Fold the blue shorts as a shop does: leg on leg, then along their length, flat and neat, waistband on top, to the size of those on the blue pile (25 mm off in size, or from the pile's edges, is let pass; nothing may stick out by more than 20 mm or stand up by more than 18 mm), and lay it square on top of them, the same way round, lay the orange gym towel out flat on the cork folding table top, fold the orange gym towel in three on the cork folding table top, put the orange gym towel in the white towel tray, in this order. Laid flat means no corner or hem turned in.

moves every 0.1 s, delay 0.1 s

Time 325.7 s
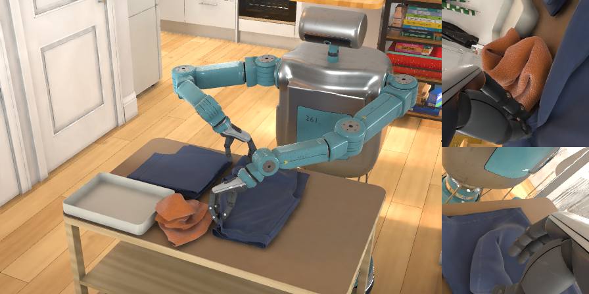C528 R517732673500600500600500509043t515518624i521576625m504576625e469685733 L500743602482590460598513485000t515463626i523449626m505450627e599693637

R497510503500485500500
R497511502500485501500
R498512501500486501500
R498515501
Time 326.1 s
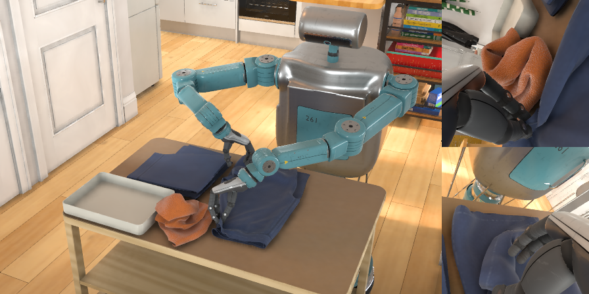C528 R516736674500600500596500528043t515518624i521576625m504576625e469686730 L500743602482590460598513485000t515463626i523449626m505450627e599693637

R499517501500497500500
R499516501e500501500
R499514500e500501500
R499510500
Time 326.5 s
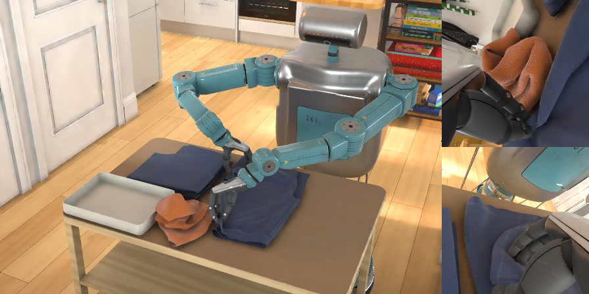C528 R515743674500600500594500533043t515518624i521576625m504576625e470688728 L500743602482590460598513485000t515463626i523449626m505450627e599693637

R500507500
R500504500
hold
hold
